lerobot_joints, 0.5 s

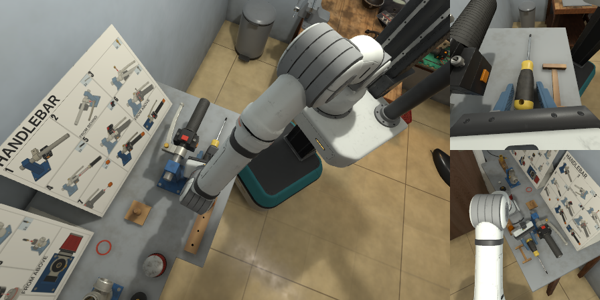R joints -8 54 97 -28 71 -18, 504 -36 16, -50 -52 -69, -72 69 -1, 44. Torso joints 497. Camera 685 174 745, -30 -26 -92, -85 52 13
{"j1.pos": -8.3, "j2.pos": 53.5, "j3.pos": 96.8, "j4.pos": -28.2, "j5.pos": 71.2, "j6.pos": -18.5, "grip.pos": 40, "t1.pos": 496.9}

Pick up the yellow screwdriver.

{"j1.pos": -8.2, "j2.pos": 53.6, "j3.pos": 97.0, "j4.pos": -28.4, "j5.pos": 70.9, "j6.pos": -18.0, "grip.pos": 3, "t1.pos": 496.8}
